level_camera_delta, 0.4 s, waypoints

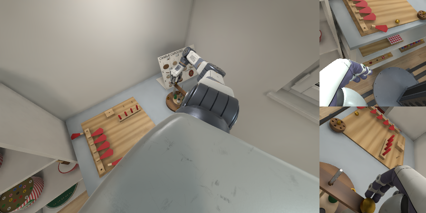R 128 589 650, -1 100 0, -81 0 -59, 24, tips 15 25 125, 24 64 126, 6 64 126, -10 40 66, -21 40 59. L -262 516 -301, 68 74 1, 41 -37 -83, 96, tips 15 12 123, 21 -106 124, 4 -106 125, -13 -107 122, -28 -104 102. Base. Head -58 55. Camera 1522, 0 82 57, 100 0 0

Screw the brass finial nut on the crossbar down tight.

R501502499500541499483t501512497i499495498m500498498r500500496l500500497 L500500500 B500500500 E501500
